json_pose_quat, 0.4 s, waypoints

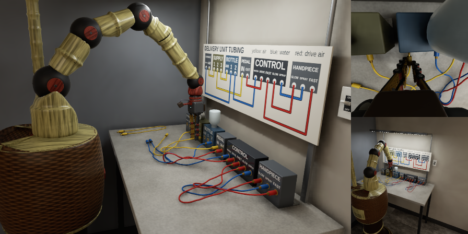R 673 146 62, 0 -10 -100, -1 -100 10, 13. Base. Camera 129 -1084 516, 32 91 -26, 94 -33 2
{"arm": {"position": [0.673, 0.146, 0.062], "rotation": [0.050, 0.999, -0.002, 0.002], "gripper": 0.013}, "base": [0.000, 0.000, 0.000]}

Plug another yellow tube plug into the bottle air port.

{"arm": {"position": [0.676, 0.147, 0.061], "rotation": [0.047, 0.999, 0.002, 0.003], "gripper": 0.000}, "base": [0.000, 0.000, 0.001]}
